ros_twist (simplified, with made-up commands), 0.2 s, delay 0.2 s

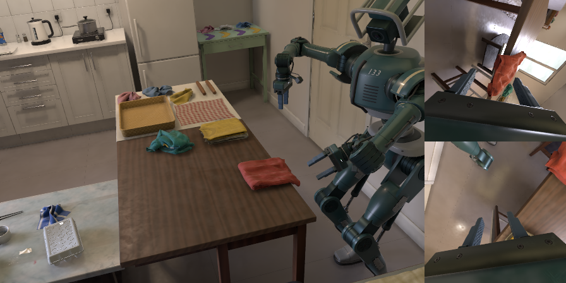R 333 -284 952, -1 1 -100, 70 71 0, 51. L 344 69 803, 86 -15 -49, 51 7 86, 83. Base. Camera 972 1217 1656, -16 -86 -48, -97 23 -9

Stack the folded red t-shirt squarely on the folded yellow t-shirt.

right_twist: {linear: {x: 0.000, y: 0.000, z: 0.000}, angular: {x: 0.00, y: 0.00, z: 0.00}}
right_gripper: {position: 0.051}
left_twist: {linear: {x: 0.011, y: -0.001, z: -0.011}, angular: {x: 0.06, y: -0.19, z: -0.10}}
left_gripper: {position: 0.086}
cmd_vel: {linear: {x: 0.000, y: 0.000}, angular: {z: 0.00}}
